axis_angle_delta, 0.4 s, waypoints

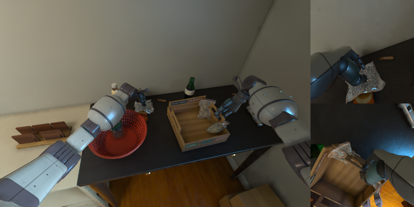R 798 -232 872, -41 78 -46, 22 -41 -89, 0, tips 21 59 149, 27 72 153, 6 67 151. L 856 256 816, 12 -29 -95, -92 -39 1, 22, tips 22 -37 153, 30 -79 154, 6 -79 154. Base. Head 12 44. Camera 140 17 1528, 70 15 -69, 21 -98 0

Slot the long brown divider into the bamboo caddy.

right position: -0.1 0.0 0.1; rotation: -0.58 -0.73 0.35 0.2; thumb: 0.4 2.2 -1.1; index: 0.2 -2.2 -0.9; middle: 0.0 -0.4 -0.2
left position: -0.1 -0.1 -2.5; rotation: 0.63 -0.57 0.53 0.1; gripper: 2.2; thumb: 0.0 -0.1 0.0; index: 0.0 0.0 0.0; middle: 0.0 0.1 0.0
base: 0.0 0.0 0.0
head: -0.1 0.0
